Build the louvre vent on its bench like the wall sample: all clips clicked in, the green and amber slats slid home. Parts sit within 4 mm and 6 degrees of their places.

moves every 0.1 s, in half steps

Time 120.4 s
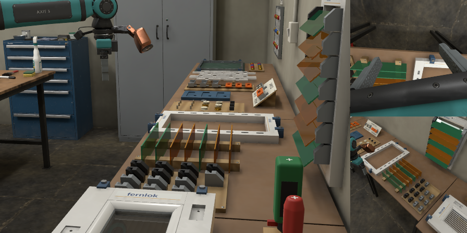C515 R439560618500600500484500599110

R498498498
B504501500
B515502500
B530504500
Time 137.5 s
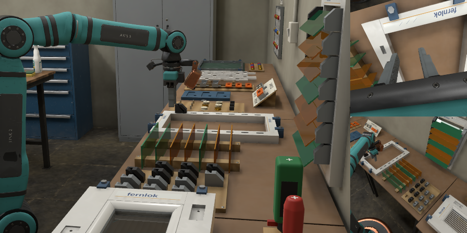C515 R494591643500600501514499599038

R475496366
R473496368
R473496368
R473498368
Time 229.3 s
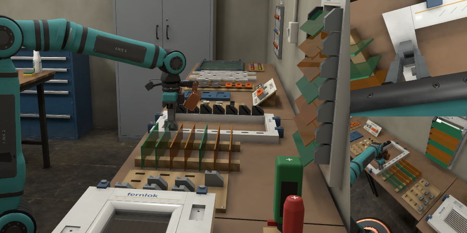C515 R494606627500600500514500599021

hold
R498522498
R498512498
R498502498
R498494498
R498492498
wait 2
R498494498500498500517
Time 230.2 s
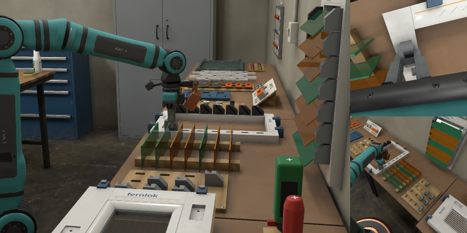C515 R494606627500600500514500599021

R498498498
hold
hold
R498490498
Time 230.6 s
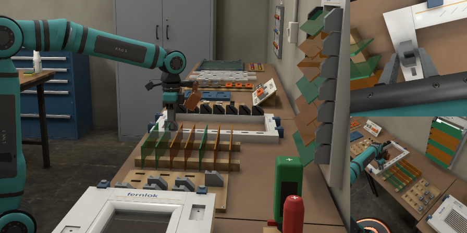C515 R494606627499600500514500599038

R498476498
R497452496
R497434490
R494426469
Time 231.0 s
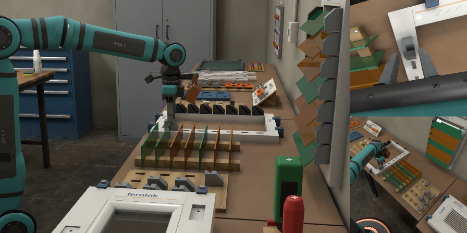C515 R494598626500600500514500599038

R488434443
R482456410
R475476388
R472492373
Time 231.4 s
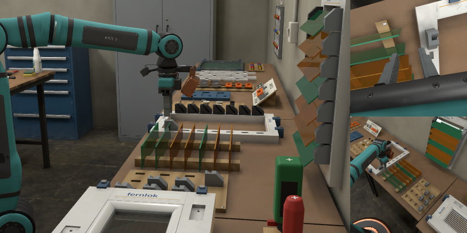C515 R491591611499600501514500599038

R472496369
R472500369
R472498369
R472498369
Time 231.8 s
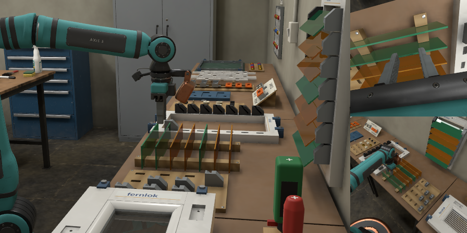C515 R486591588499600501514499599038

R472498369498500498500
R472500369
R470500369
R471498367
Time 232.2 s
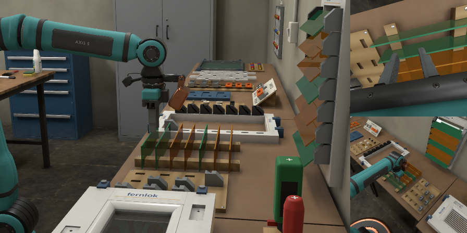C515 R481591565500600501514499599038

R471498367
R471498367
R472500369
R472498369
